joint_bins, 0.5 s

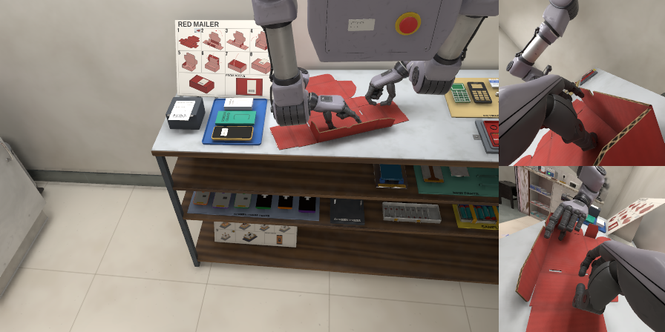R joints 11 -4 72 39 -94 -82, 377 -107 42, -25 11 -96, 5 99 10, 6, tips 16 30 108, 22 57 109, 5 43 75, -11 40 67, -27 38 60. L joints -10 -7 86 61 -84 -103, 275 10 37, 0 -51 -86, 1 86 -51, 48, tips 16 -7 124, 25 -97 126, 5 -43 75, -11 -40 66, -27 -38 60. Torso joints 673. Base. Camera -864 128 987, 69 15 -71, 12 -99 -9

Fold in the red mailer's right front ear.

128 128 128 128 128 128 0 128 133 128 128 124 128 128 128 128 128 128 128 128 128 128 128 128 128 128 128 128 189 129 128 128 128 128 128 128 128 128 128 128 128 128 128 128 128 128 128 128
